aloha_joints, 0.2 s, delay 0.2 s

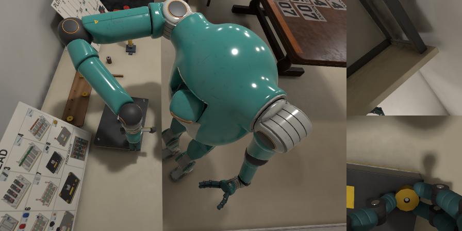R joints 95 38 -95 120 -103 70 -141, 317 -37 823, 0 0 -100, 43 90 0, 15, tips 0 -16 144, 12 18 146, -12 16 146. L joints -11 4 36 26 -42 103 -107, 102 323 610, 97 -19 14, 7 81 58, 126, tips 0 75 145, 12 -74 147, -12 -74 147. Torso joints 469. Base. Camera 398 233 1544, -35 -36 -86, -84 53 12
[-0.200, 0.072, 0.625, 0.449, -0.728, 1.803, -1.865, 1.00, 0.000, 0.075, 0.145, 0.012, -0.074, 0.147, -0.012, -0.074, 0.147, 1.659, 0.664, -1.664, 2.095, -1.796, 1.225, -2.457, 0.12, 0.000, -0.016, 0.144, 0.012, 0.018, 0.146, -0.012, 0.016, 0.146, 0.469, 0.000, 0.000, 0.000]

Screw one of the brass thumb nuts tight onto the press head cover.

[-0.201, 0.072, 0.625, 0.450, -0.728, 1.802, -1.865, 1.00, 0.000, 0.075, 0.145, 0.012, -0.074, 0.147, -0.012, -0.074, 0.147, 1.579, 0.669, -1.582, 2.096, -1.826, 1.303, -1.600, 0.00, 0.000, 0.002, 0.136, 0.012, 0.003, 0.141, -0.012, 0.001, 0.140, 0.469, 0.000, 0.000, 0.000]
